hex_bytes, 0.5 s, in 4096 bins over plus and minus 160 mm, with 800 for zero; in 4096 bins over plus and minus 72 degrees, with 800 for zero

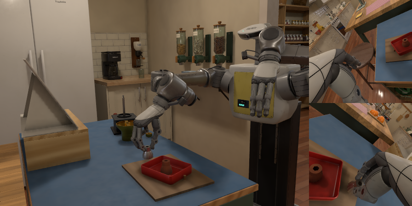R -35 322 889, 0 100 1, -92 0 -39, 15, tips 16 35 133, 25 67 135, 7 67 135, -11 46 60. L 320 179 810, 0 100 0, 49 0 87, 104, tips 9 10 133, 25 -112 135, 6 -113 135, -11 -113 131. Base. Camera 390, -1 18 98, 100 4 0

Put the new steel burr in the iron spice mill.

6EF7DE6508017FE828FE68008008007FD7F47FC800800800800800800800800800800800800000800800800800800800800800800800800800800800800
